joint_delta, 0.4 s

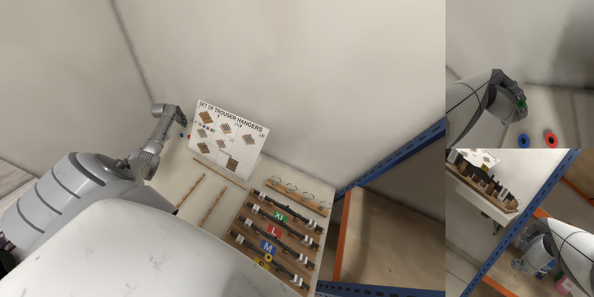R joints -2 59 -116 91 -83 -95 149, 98 -329 812, 49 5 -87, 87 7 50, 26, tips 15 30 134, 25 71 135, 6 72 136, -11 72 131. L joints 18 36 19 65 34 -55 15, 618 674 910, 17 -24 -96, -81 -58 0, 15, tips 16 -35 133, 26 -65 135, 6 -66 135, -11 -43 65. Torso joints 900. Base. Head 33 51. Camera 117 42 1594, 53 34 -78, 55 -84 0

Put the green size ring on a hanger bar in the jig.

R501500500500500501500501t500500500 L366534560698615391451486t500493498i499505498m500503499r500499496 B500500500
